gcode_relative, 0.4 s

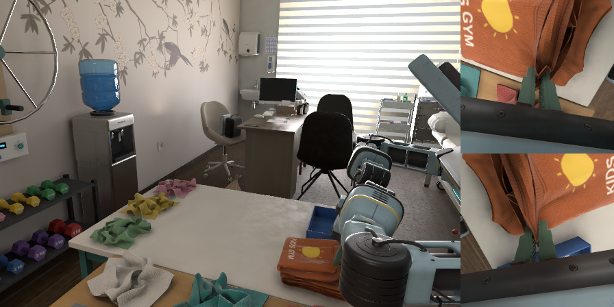R 426 -59 899, 28 9 -96, 96 -1 28, 7. L 426 67 898, 29 -7 -96, -96 -3 -28, 7. Base. Camera 424 888 1420, 35 -89 -28, -93 -37 2

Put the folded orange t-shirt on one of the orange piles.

T1 G91 G1 X-8.6 Y-0.8 Z-25.0 A0.0 B0.0 C0.0 S6.1
T2 G91 G1 X-8.6 Y-0.8 Z-25.4 A0.0 B0.0 C0.0 S5.7
